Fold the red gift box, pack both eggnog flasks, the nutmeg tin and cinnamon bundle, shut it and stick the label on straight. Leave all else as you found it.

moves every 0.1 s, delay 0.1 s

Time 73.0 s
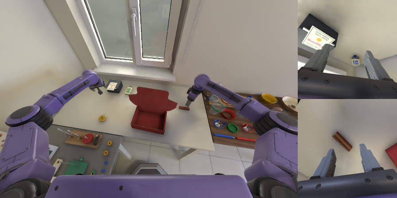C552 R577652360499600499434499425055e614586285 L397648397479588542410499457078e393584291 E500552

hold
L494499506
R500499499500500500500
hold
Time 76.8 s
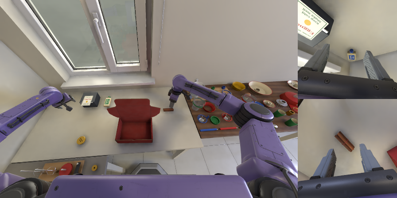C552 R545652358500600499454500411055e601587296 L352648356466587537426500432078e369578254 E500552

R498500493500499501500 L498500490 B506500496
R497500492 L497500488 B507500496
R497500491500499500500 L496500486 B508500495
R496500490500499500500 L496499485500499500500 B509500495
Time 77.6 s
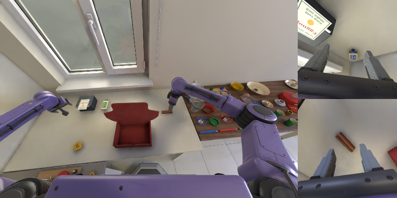C552 R543652352500600500456500410055e603588294 L350648347466587536428500431078e367577246 E500552

R494500488 L494500479499498500500 B511500494
R494500488 L494500479500498500500 B511500494
R494500488500499500500 L494500478 B511500494
R493500488500498500500 L494500478500498500500 B512500494
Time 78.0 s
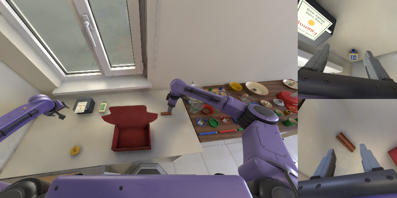C552 R541652348500600500457500410055e603588294 L348648340465587535429500430078e367576241 E500552

R493500488 L494500478 B511500494
R493500488500498500500 L493500478500498500500 B511500494
R494500488 L494500478 B511500494
R494499488500499500500 L494499478 B511500495
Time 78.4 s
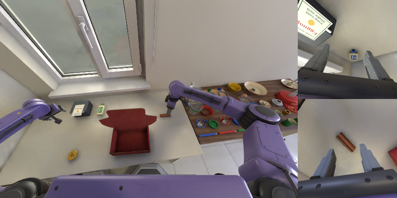C552 R538652345500600500459500409055e604587293 L346648333464587535430500429078e366575234 E500552

R494500489500499500500 L495500479500499500500 B510500495
R494500490500498500500 L494500480500498500500 B510500495
R494500490 L495500481e503494486 B509500495
R494500491 L495500482e502493487 B509500495
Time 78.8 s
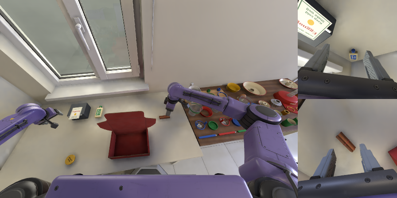C552 R536652341500600500460500408055e605587293 L344648326464587534431500427078e367573228 E500552

R495500491500499500500 L496500483500499500500 B508500496
R495500492 L496500484500499500500 B507500496
R495500493500498500500 L496500486 B506500497
R496500494 L497500488500499500500 B505500497
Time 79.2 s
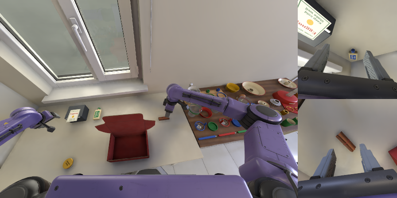C552 R535652339500600500461500408055e605586293 L343648321463587534432500427078e367571224 E500552

R496500495 L496499489 B504500498
R497500497e499503500 L497500491500499500500 B503500499
R497500497e499504500 L498499492 B502500499
L498500494
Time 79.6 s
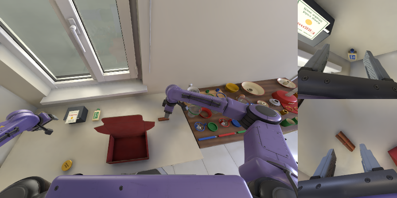C552 R533652337500600500463500407055e605587293 L341648317463586534433500426078e368570221 E500552

R498500499500499500500 L499500496500499500500
hold
hold
hold
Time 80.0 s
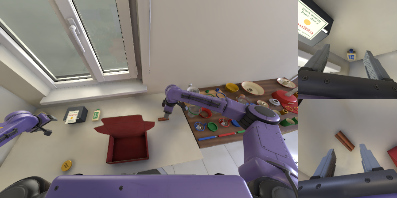C552 R533652337500600500463500407055e604587294 L341648316463586533433500425078e368570220 E500552

hold
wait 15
R500492502500494500500 L482493510501497501500
R501485503500489500500 L464486520502495503500
R501478505500484500500 L449480530503493504500
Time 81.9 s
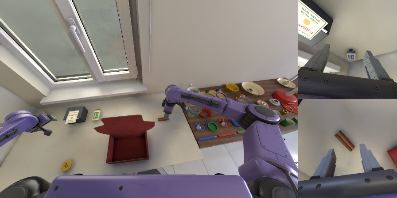C552 R533652337500600500464500407055e604587294 L340648317462586533434500425078e368570220 E500552

R501477506500482500500 L444479532503492504500
R501475506500482500500 L444479533503491504500
R502476505500482500500e500494501 L443478532503491504500
R502476505500482500500 L444477532503491504500
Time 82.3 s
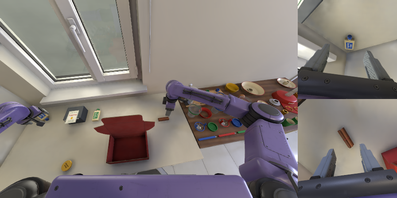C552 R533644338500600500483500402055e605584294 L323642326456584532440500420078e367573230 E500552

R501476505500482500500 L443477532503491505500
R501476506500482500500 L443477533503492505500
R501477506500483500500 L446479531503492505500
R501483504499487500500 L461484522
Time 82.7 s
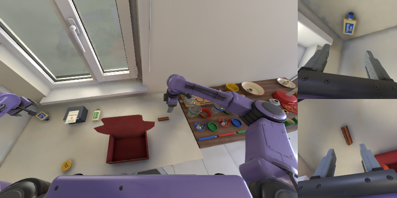C552 R533637340500600500503500400055e604582295 L305634337450581530449500414078e367576245 E500552

L479491512
hold
hold
hold
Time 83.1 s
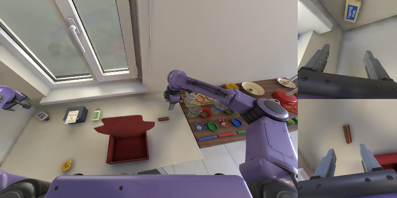C552 R534632341500600500514500401055e604580295 L295631342446579529453500412078e370577256 E500552

hold
R500502500 L500502500
R500506500e500509500 L500506500e500508500
R500513500e500516500 L500512500e500515500
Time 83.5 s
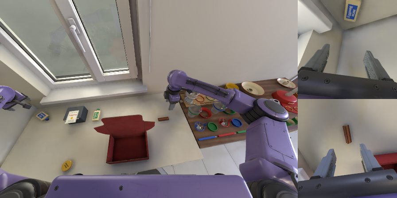C552 R534632341500600500514500401055e604580295 L295631343446579529453500412078e370577256 E500552

R500521500e500524500 L500521500e500524500
R500528500e500529500 L500528501e500529500
R500535500e500533499 L500535501500499500500e500532501
R500537500e500534499 L500537500e500532501
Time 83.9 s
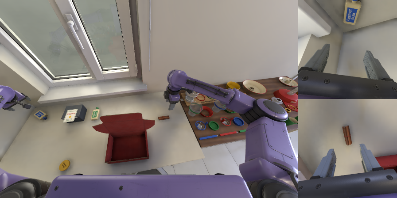C552 R534632341500600500514500401055e604580295 L295630343446579529453500412078e369577256 E500552

R501534500e500532499 L500534500e500531500
R501532500e500531500 L500531499e500530500
R500530500e500530500 L500529500e500530499
R500530500e500530500 L500529500e500530499
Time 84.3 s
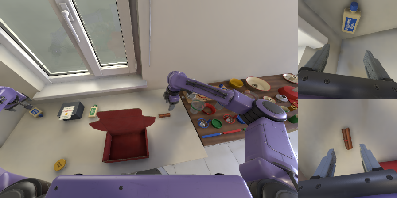C552 R534634341500600499514499401055e604581295 L295632343446579529453500411078e370577257 E500552

R500530500e500530500 L500529500e500530499
R500530500e500530500 L500530500e500531499
R500530500e500531500 L500530500e500531499
R500530500e500530500 L500530500e500531499
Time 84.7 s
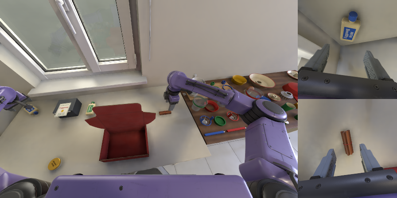C552 R534634341500600500514500401055e604582295 L295632343446579529453500411078e370579257 E500552

R500526500e500529500 L500526500e500530499
R500520500e500524500 L500520500e499525498
R500511500 L500512500
hold
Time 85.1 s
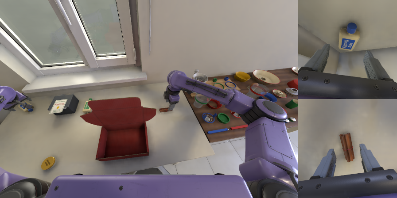C552 R534633341500600500514500401055e604580295 L295631343446579529453500412078e370577257 E500552

hold
hold
R493509499501501500500 L494513503500501499500
R486517498501502500500 L487525507499501498500
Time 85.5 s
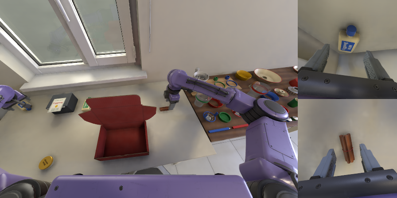C552 R534631341500600500514500401055e604580295 L295630343446579529453500411078e370577257 E500552

R485525498 L485533508
R489527499 L488531507499500499493
R495526500e496515500 L494521503
R499522499e497514499 L498510500500500501493
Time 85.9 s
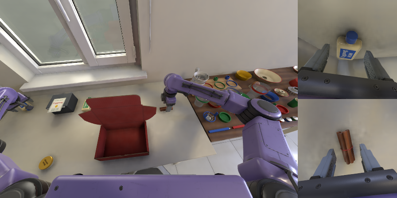C552 R530638341500600500512500401055e602582296 L291639345447580528453500412072e374580266 E500552

hold
R500507499 L500501500501500500493
hold
R500501500500500500493 L500500500500500500493
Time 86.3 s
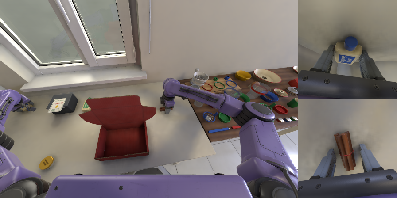C552 R529644341500600500512500401055e601586296 L290642345447580528453500412058e375582268 E500552

hold
R500501500500500500493 L500500500500500500493
hold
R500501500500500500493
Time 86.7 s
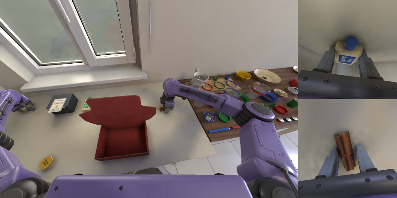C552 R529644341500600500512500401042e601586296 L290642345447580528453500412052e375582268 E500552

L500500500500500500504
R500501501500500500493
hold
R500501501500500500493
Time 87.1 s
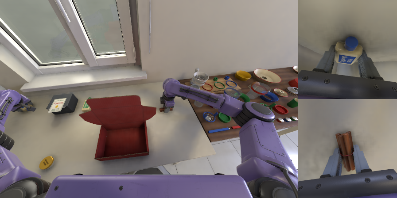C552 R529644341500600500512500401030e601586297 L290642345447580529453500412052e375582268 E500552

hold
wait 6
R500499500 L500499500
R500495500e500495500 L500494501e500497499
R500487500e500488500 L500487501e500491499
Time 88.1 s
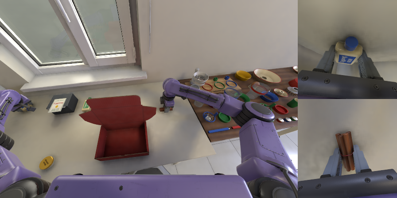C552 R529644341500600500512500401029e601586297 L290642345447580529453500412052e375582268 E500552

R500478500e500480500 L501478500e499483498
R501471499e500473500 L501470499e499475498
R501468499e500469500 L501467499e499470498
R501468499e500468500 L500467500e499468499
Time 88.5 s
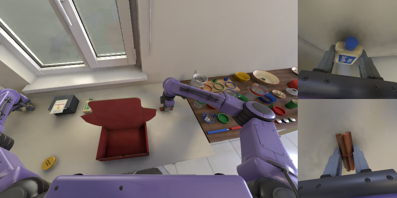C552 R529643341500600500512500401029e601586296 L290641345447580529453500412052e375582268 E500552

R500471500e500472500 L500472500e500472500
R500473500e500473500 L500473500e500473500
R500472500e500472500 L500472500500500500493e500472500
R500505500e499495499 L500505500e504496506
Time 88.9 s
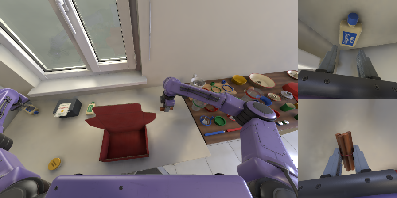C552 R529642340500600500512500401029e601585296 L290640345447580529453500412046e374582267 E500552

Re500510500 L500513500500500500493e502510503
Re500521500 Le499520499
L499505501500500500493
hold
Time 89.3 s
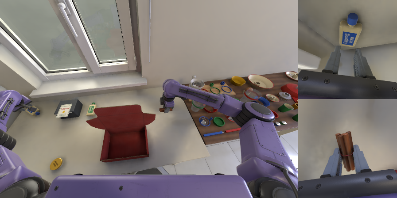C552 R529645340500600500512500401029e601586296 L290642345447580529453500412032e375582268 E500552

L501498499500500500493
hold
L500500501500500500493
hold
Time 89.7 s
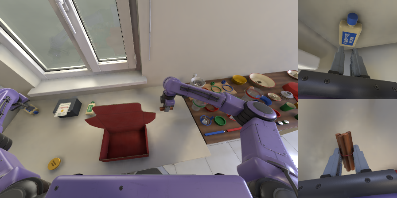C552 R529642341500600500512500401029e601585297 L290639345447580529453500412018e374581268 E500552

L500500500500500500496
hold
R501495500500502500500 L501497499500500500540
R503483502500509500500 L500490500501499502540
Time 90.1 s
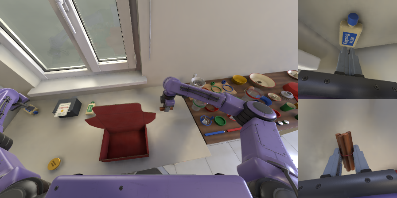C552 R529642341500600500512500401029e601585297 L290640345447580529453500412004e374581268 E500552

R505469505500515500500 L499483500502498503540
R506458506500520500500e503474501 L498477500502497504536
R506458505500520500500e502474501 L499477500502497504500
R504471503500515500500e500483501 L499483500
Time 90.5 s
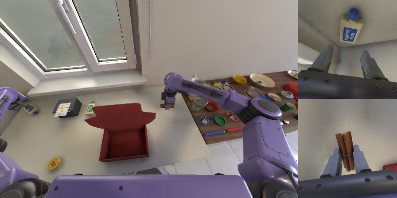C552 R530634342500600500499500400029e602580297 L290635345445578529454500411077e373579265 E500552

hold
R501496501
hold
hold
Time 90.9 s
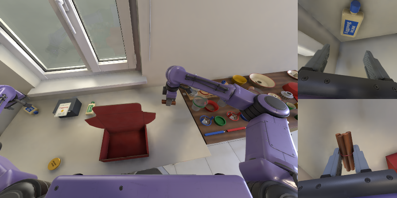C552 R531627343500600500486500401029e602576297 L290631345442577528456500410078e372578264 E500552

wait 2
R500501500 L500501500
R500506500e499506500 L500506500e500508499
R500515500e499515500 L500515500e500516499
R500524500e500525500 L500525500e500526499
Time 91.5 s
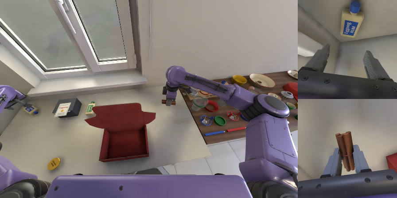C552 R531627343500600500486500401029e602575297 L289632345442576529456500410078e372578264 E500552

R500531500e500531500 L500531500e500531500
R500535500e500533500 L500534500e500533500
R500534500e500533500 L500534500e500532500
R501529500e500530500 L500529500e500530499
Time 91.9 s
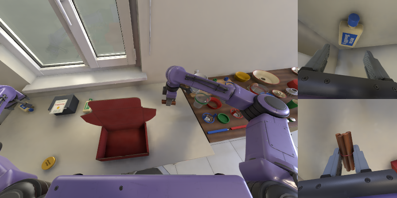C552 R531628343500600500486500401029e602574297 L289632345442577528456500410078e372577264 E500552

R501520500e500522500 L500520500e500523500
Re500512500
hold
hold
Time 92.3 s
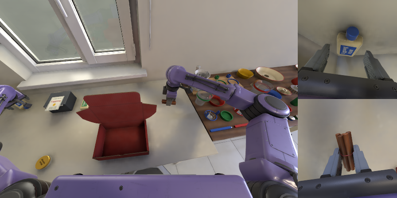C552 R532627343500600500486500401029e602576297 L289632345442577528456500410078e372578263 E500552

hold
hold
L499506501
L497512502
L496516502
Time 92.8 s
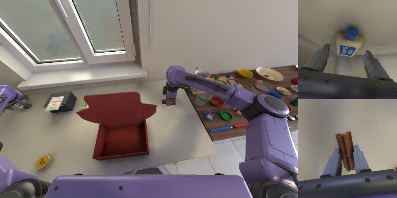C552 R532628343500600500486500401029e602576297 L289632345442576529456500410078e372579264 E500552

L496516503
hold
L499505501
hold
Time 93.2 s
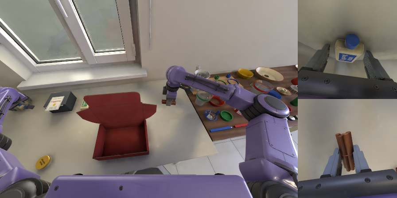C552 R532628343500600500486500401029e602576297 L288637346442577529456500410078e374581268 E500552

L500501500500500500460
L500501500500500500460
L500501500500500500460
L500501500500500500490
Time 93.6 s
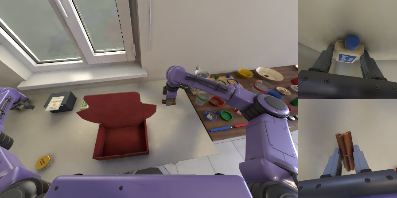C552 R531628343500600500486500401029e602576297 L288637346442576529456500410055e374581268 E500552

L500502500500500500490
L500502500500500500490
L500502500500500500490
hold
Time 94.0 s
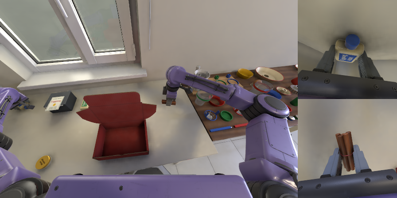C552 R531628343500600500486500401029e602576297 L288637346442576529456500410052e374581268 E500552

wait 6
R499498500 L499501500
R499494500e499494501 L499497500e501496502
R499487500e499488501 L499490500e501489501
R500479500e499479500 L500480500e501480501
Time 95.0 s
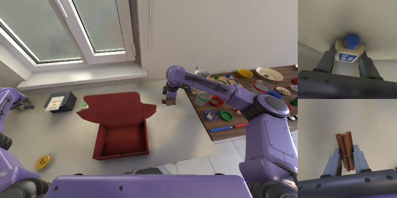C552 R531627343500600500486500401029e602576297 L288637346442576529456500410052e374581268 E500552

R501473500e500472500 L501471500e500472500
R501466499500500500500e500467500 L501464500e499467499
R500464500e500467500 L501462500e499468498
R500466500e499469500 L500466500e499469499
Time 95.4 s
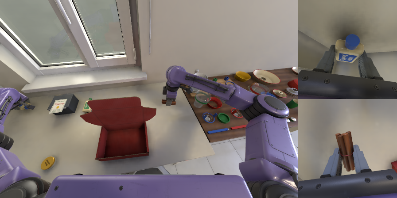C552 R532627343500600500486500401029e602575297 L288637346442576529456500410052e375580268 E500552

R500468500e500469500 L500467499e499470499
R500470500e500470500 L500469499e500470500
R501470500e500469500 L500468500e500469500
R501471499e500470500 L500470500e500470500
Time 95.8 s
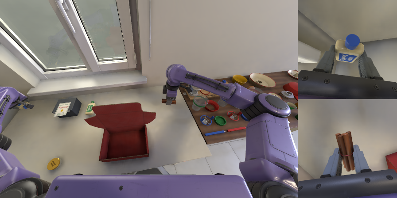C552 R531626343500600500487500401029e602575297 L288636346442576529456500410052e374581267 E500552

R500474500e500474500 L500474500e500474500
R500476500e500476500 L500475500e500476500
R500476500e500476500 L500476499e500476500
R500473500e500473500 L500472499e500473500
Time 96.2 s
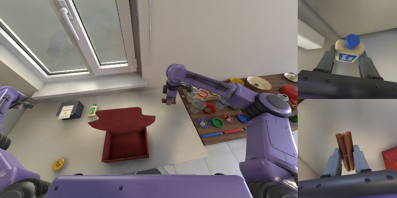C552 R531625343500600500487500401029e602574297 L288635346442576529456500410052e374580268 E500552

R501471499e500471500 L501471500e500471500
R501472499e500471500 L501471500e500471501
R501477499e500474500 L501476500e501472502
R500484500e500481500 L500483500e501480503
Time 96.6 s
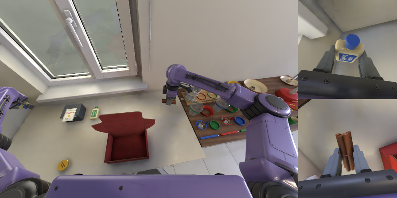C552 R531626343500600500486500401029e602575297 L288636346442576529456500410052e374581268 E500552

R500491500 L500491500
hold
hold
hold
